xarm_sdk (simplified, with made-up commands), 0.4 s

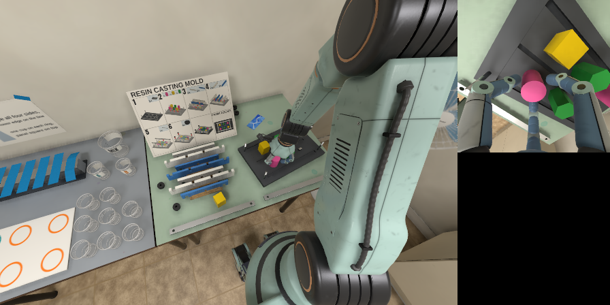R 343 -133 864, 10 -2 -99, 30 -95 5, 48, tips 0 -32 147, 28 16 147, -28 16 146. Base. Camera 38 187 1515, 51 -18 -84, -33 -94 0
arm.set_servo_cartesian([343.4, -132.9, 864.1, 177.0, -5.2, 17.9])
arm.set_gripper_position(290)
arm.move_thumb(0.0, -32.4, 146.7)
arm.move_index(28.0, 15.9, 146.6)
arm.move_middle(-27.9, 15.7, 146.3)
base.move(0.0, 0.0, 0.0)

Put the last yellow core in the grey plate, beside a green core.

arm.set_servo_cartesian([341.4, -124.6, 897.2, 177.3, -4.9, 20.3])
arm.set_gripper_position(288)
arm.move_thumb(0.0, -32.5, 147.0)
arm.move_index(28.1, 16.1, 146.7)
arm.move_middle(-27.7, 15.5, 146.2)
base.move(-0.1, 0.2, 0.0)
